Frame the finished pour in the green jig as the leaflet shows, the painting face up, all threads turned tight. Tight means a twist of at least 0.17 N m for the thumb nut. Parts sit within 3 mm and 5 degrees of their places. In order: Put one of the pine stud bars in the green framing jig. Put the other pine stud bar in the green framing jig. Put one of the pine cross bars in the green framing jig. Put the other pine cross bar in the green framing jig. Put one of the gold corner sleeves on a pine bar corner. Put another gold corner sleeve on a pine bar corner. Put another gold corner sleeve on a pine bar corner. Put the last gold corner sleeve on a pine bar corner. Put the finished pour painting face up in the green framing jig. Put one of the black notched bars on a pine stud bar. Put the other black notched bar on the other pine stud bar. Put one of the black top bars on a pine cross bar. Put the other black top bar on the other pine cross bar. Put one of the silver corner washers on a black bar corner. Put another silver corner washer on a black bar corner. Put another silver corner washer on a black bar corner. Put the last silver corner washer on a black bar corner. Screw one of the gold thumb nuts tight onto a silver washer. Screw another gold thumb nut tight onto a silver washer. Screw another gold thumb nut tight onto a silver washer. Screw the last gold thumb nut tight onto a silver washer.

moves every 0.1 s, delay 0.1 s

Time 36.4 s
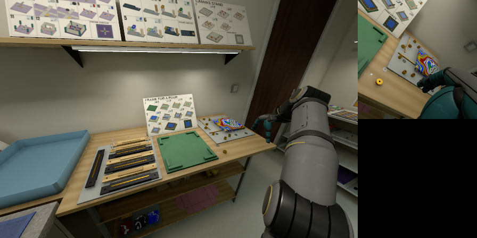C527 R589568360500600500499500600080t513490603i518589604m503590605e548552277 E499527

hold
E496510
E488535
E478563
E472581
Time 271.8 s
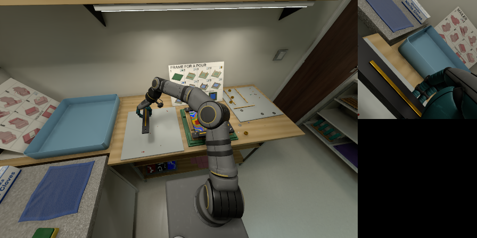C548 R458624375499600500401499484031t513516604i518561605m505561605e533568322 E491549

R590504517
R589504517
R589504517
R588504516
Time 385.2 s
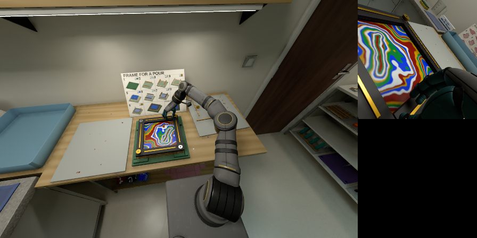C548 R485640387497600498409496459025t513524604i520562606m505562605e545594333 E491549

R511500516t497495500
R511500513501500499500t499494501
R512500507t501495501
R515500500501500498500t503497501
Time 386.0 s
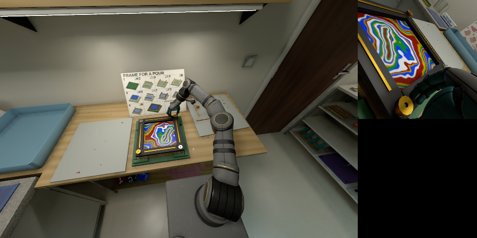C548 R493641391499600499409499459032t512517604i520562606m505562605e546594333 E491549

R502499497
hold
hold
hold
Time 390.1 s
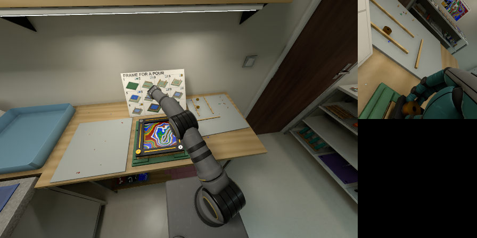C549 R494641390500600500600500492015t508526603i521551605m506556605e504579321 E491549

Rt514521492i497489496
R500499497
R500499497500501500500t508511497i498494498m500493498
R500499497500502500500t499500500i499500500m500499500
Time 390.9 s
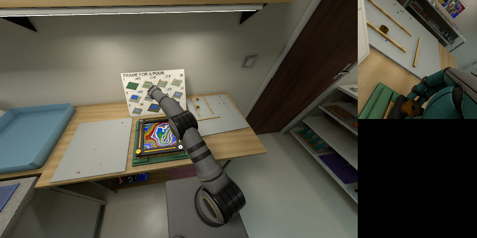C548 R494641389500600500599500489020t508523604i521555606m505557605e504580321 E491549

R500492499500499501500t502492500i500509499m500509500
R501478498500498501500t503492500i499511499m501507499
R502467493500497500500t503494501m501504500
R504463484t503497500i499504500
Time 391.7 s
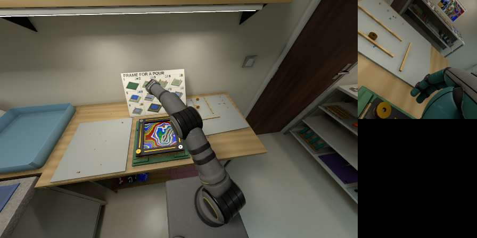C548 R495628384500600500600500491037t512515604i520565606m505564605e505570315 E491549

hold
hold
B501496500
B503486499
B505472498
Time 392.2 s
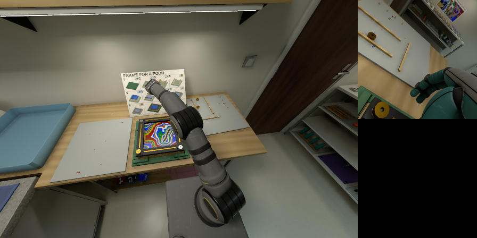C548 R495628384500600500600500491036t512515604i520564605m505564605e506570315 E491549

B508458498
B510447497
B511442497
B510441497
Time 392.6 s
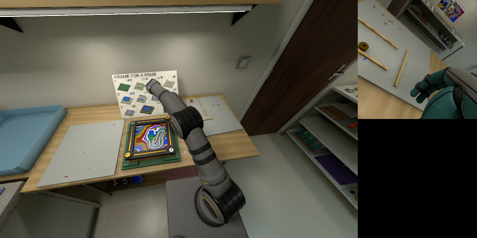C548 R495628384500600500600500491036t512515604i520564605m505564605e509569316 E491549

B510446497
B508454497
B506467498
B504481499
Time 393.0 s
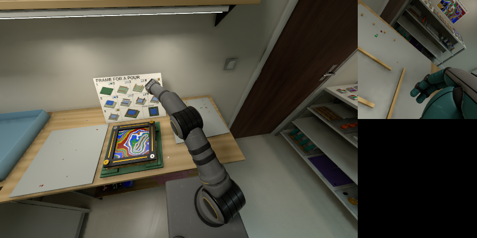C549 R494628384500600500600500491036t512515604i520564605m505564605e506570315 E491549

R498499499500500500500
hold
hold
hold
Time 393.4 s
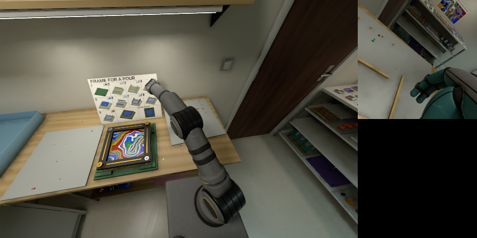C548 R494628384500600500600500491036t512515604i520564605m505564605e506570315 E491549

hold
hold
hold
R502499507500492500500
R503499515500483500500
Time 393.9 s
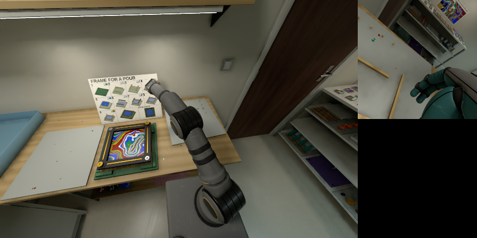C548 R495628384500600500600500492036t512515604i520564605m505564605e506570315 E491549

R504499524500472500500
R505499528500463500500
R505499530500457500500
R506500529500455500500
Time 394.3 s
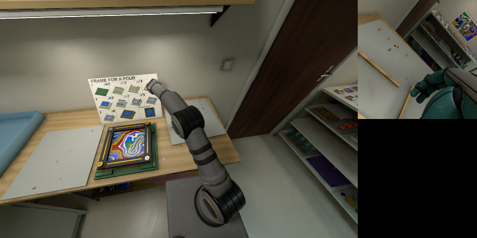C548 R496628391500600500597500522036t512515604i520564605m506564605e508567314 E491549

R505502527501454500500
R505504526501454500500
R504506525501454501500
R504508524500454501500
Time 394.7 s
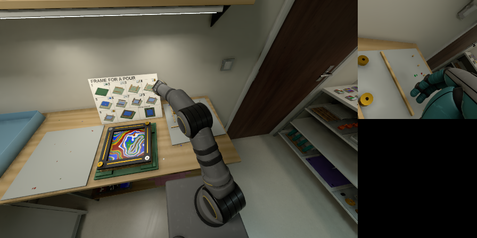C548 R497629400500600500574500567036t512515604i520564605m506564605e513562312 E491549

R504513522500454501500
R504517519501454500500
R503523515501454500500
R502527511501455501500
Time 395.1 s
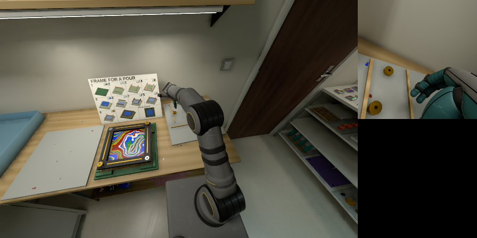C548 R498633406500600499537501593036t512515604i520564605m506564605e519560312 E491549

R502529506500462501500
R502527504500471501500
R501519501500482501500
hold
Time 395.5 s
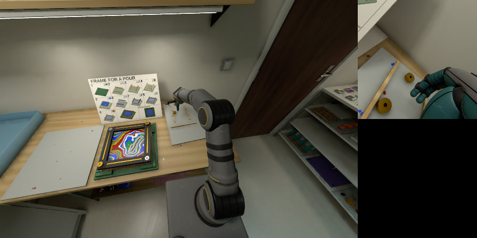C548 R498641409500600500494500600036t512515604i520564605m506564605e528562316 E491549

hold
R501501500
R501500500500500500500
hold
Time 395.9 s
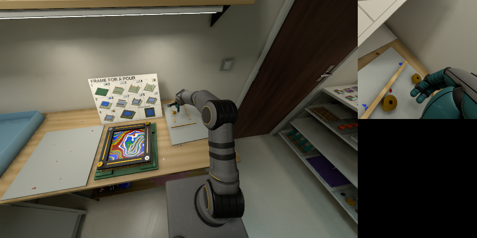C548 R498644409500600500486500599036t512515604i520564605m506564605e530563318 E491549

R495501501
R486503503
R482510503
R485520503
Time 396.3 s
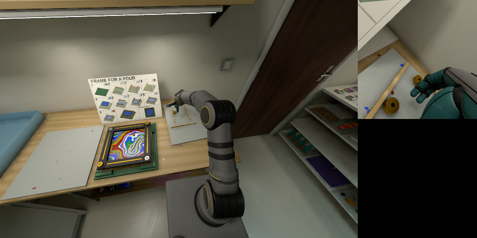C548 R495645410500600500486500599036t512515604i520564605m506564605e528564319 E491549

R492526501
R497525501
R499519500
hold
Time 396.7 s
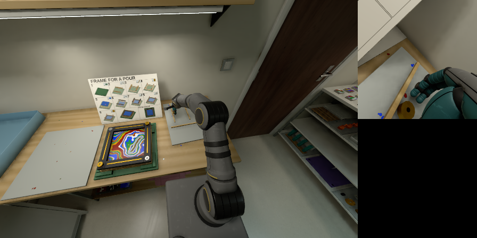C548 R493652410500600500486500599036t512515604i520564605m506564605e526567321 E491549

hold
hold
R501500500
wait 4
R501500500
hold
hold
Rt500505500i500495500m500495500
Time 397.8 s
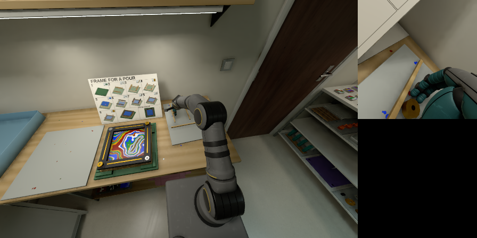C548 R493654410500600500486500599036t512515604i520564605m506564605e525568321 E491549

hold
R501500500i500495500m500495500
Rt500504500i500495500m500495500
Rt500503500i500495500m500495500
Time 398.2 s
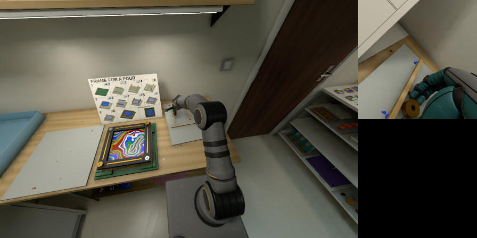C548 R493654410500600500486500599026t513520604i520559605m506559605e525568321 E491549

Rt500503500i500494500m500495500
Rt500504500i500494500m500495500
Rt500504500i500494500m500495500
Rt500499500i500499500m500495500
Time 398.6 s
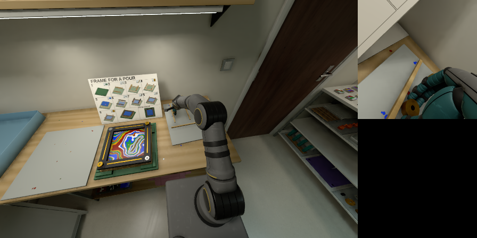C548 R493654410500600500486500599019t513522605i520554606m506554606e525568321 E491549

Rt501507498i499496498m500497498
Rt502516495i499493497m499495497
Rt502523493i498490497m499493496
R501498501t501518495i499492498m499494498
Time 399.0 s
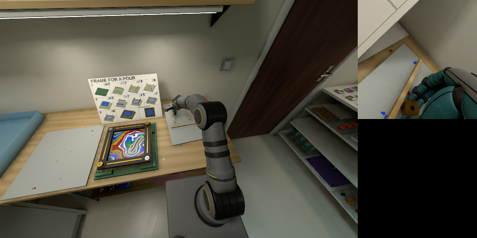C548 R493654410500600500486500599016t513523604i520553605m505552605e525568321 E491549

R501494501i498491497m500493497
R501489501i498490497
R500485500
R500485500
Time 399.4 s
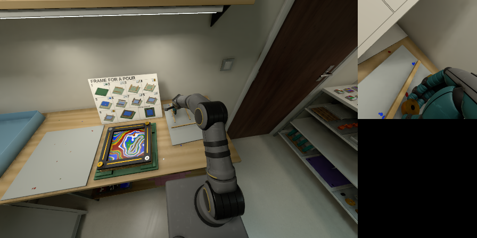C548 R493652410500600500486500599016t512524604i520553606m505552605e525567321 E491549

hold
R501495500
hold
hold
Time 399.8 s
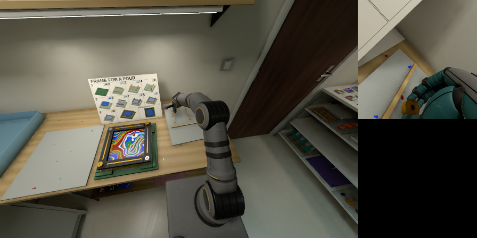C548 R493649410500600500486500599016t512524604i520553606m505552605e526566320 E491549

hold
R501484500500499500500
R500467498500497500500e512489492
R497448489501494500500e516479482
R493441476500492500500e517472473
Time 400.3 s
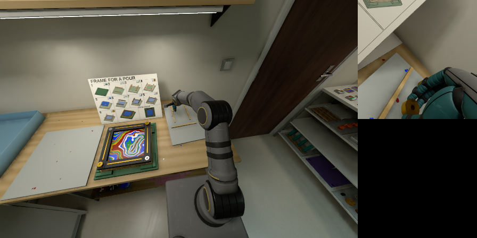C548 R493641409500600500483500599016t512524604i520553606m505552605e529563318 E491549

R485451455500490500500
R479468437500489500500t502519494i499489496m500492497
R475485425500487500500i499488496
R473495420499487500500
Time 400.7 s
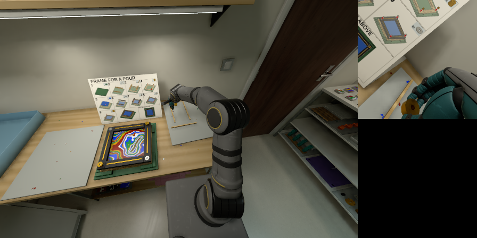C548 R488629396500600501474499596016t512524604i520553606m506552605e531555308 E491549

R473500418499486500500i498489496
R473502417499486500500
R473502417499486500500
R473503417499486500500
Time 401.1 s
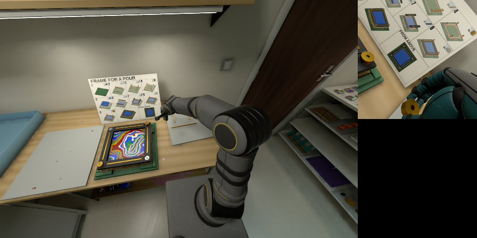C548 R478628367499600501457499591016t512524604i520553605m506552605e530544286 E491549

R473503417499487500500
R473503418499488500500
R473505418499489500500
R474508422499489500500
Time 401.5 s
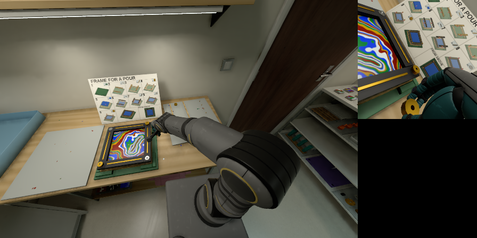C548 R469629340500600501445499584016t512524604i520553605m506552605e528543267 E491549

R479516436499491500500
R485523453499494500500t503520493m499492496
R491520474
R496512488499498500500
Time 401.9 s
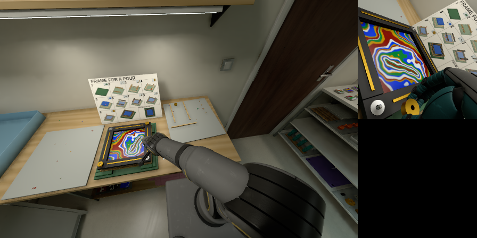C548 R463635323500600501439499579016t512524604i520553605m505552605e527544258 E491549

hold
hold
hold
hold
hold
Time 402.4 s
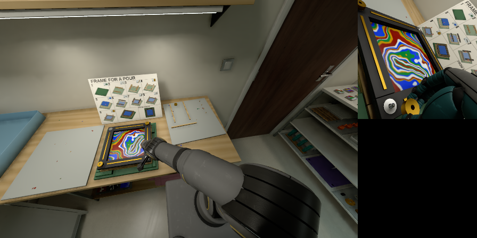C548 R462636322500600500438500579016t512524604i520553605m505552605e527544259 E491549

hold
R500500502
hold
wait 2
R501499501
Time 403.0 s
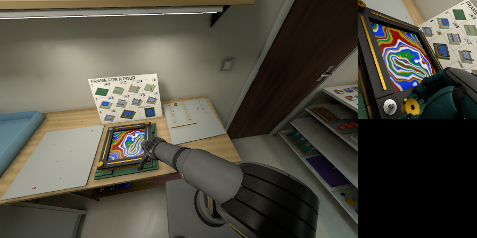C548 R462636322500600500438500579016t512524604i520553605m505552605e527544259 E491549

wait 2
R497502497499500502500
R494504494499500503500
R493505492499500503500
R493505493499500503500
R496505495
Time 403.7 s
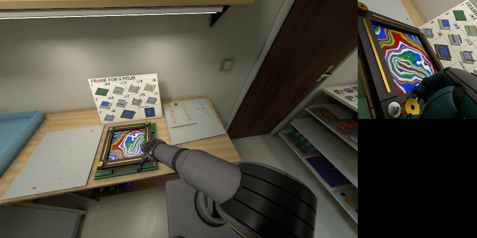C548 R460637320497600499438499579016t512524604i520553605m505552605e526544259 E491549

R498505498
R500506500
R500506501
hold
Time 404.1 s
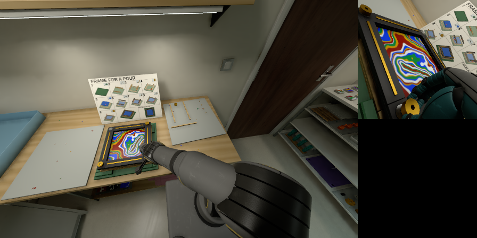C548 R459639319496600499438499579016t512524604i520553605m505552605e525544260 E491549

hold
R501501501
hold
hold
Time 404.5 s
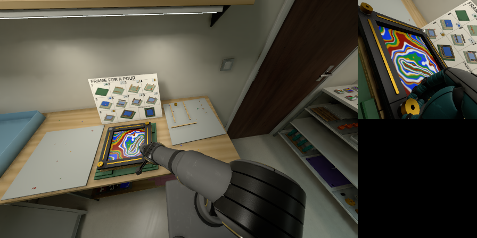C548 R459640319496600499438498578016t512524604i520553605m505552605e524544260 E491549

Rt504519493i498488496m500492497
hold
Re502499504
hold
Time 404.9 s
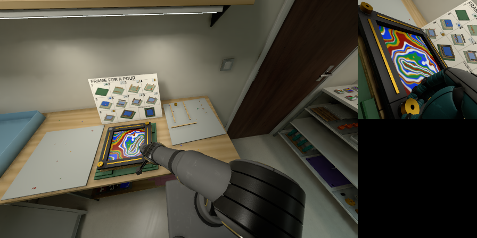C548 R459640319496600499438499579016t513524604i521553605m506552605e524544260 E491549

Re505498509
hold
Re507498511
hold
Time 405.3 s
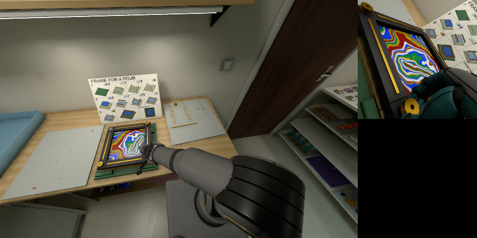C548 R459640319496600499438499578016t514524604i521553605m506552605e526543263 E491549

Re507498512
hold
Re507499512
hold
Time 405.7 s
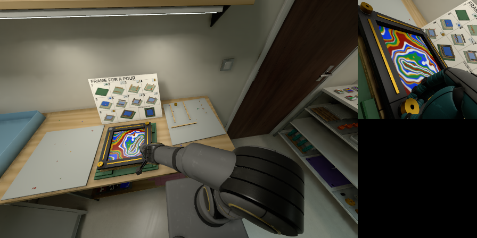C548 R459640319496600499438499578016t514524604i521553606m506552605e528543266 E491549

Re506499511
hold
Rt501519494m499493497e505499509
hold
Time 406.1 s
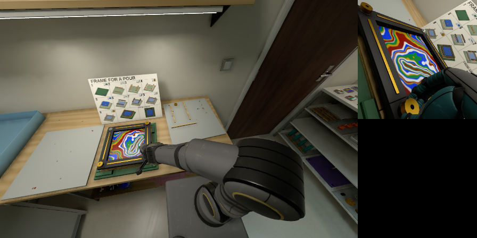C548 R459640319496600499438499578016t514524604i521553605m506552605e529542268 E491549

Re504500508
hold
Re504500507
hold
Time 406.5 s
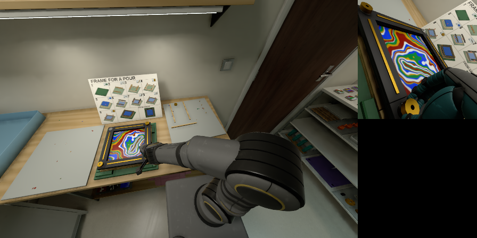C548 R459640319496600499438499578016t513524604i521553605m505552605e531542271 E491549

Re504500507
hold
hold
R501501501
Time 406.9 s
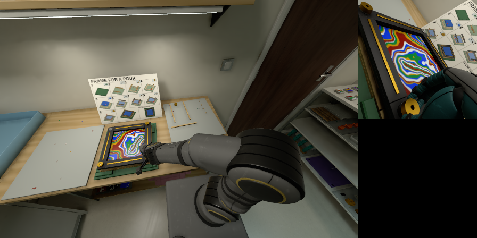C548 R459640319496600499438499578016t513524604i521553605m505552605e532542273 E491549

R501501501500511499500
R501501500500533499500
R501500500500554500500
R501499500500567501500
